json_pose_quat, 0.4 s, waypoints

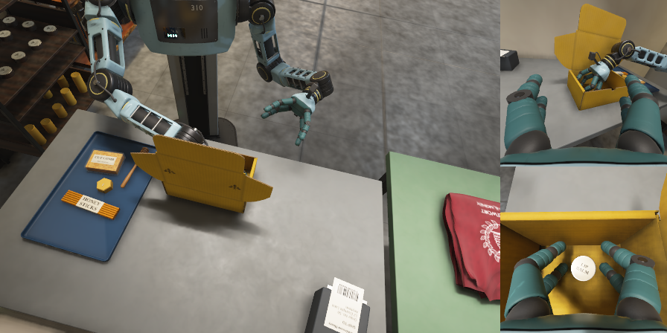R 587 126 832, 22 61 -76, 94 -34 0, 48, tips 19 -32 131, 19 32 131, -19 33 131, -19 -33 131. L 460 272 958, 70 -71 -7, -69 -70 18, 112, tips 19 66 131, 19 -66 131, -19 -66 131, -19 66 131. Base. Camera 990 49 1603, -52 14 -85, 12 99 9
{"right": {"position": [0.587, 0.126, 0.832], "rotation": [0.200, -0.769, -0.536, -0.285], "gripper": 0.048, "thumb": [0.019, -0.032, 0.131], "index": [0.019, 0.032, 0.131], "middle": [-0.019, 0.033, 0.131], "ring": [-0.019, -0.033, 0.131]}, "left": {"position": [0.460, 0.272, 0.958], "rotation": [0.318, 0.698, -0.220, 0.603], "gripper": 0.112, "thumb": [0.019, 0.066, 0.131], "index": [0.019, -0.066, 0.131], "middle": [-0.019, -0.066, 0.131], "ring": [-0.019, 0.066, 0.131]}, "base": [0.000, 0.000, 0.000]}

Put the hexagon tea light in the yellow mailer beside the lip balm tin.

{"right": {"position": [0.564, 0.074, 0.899], "rotation": [0.199, -0.771, -0.533, -0.286], "middle": [-0.019, 0.032, 0.131]}, "left": {"rotation": [0.317, 0.698, -0.221, 0.603]}}
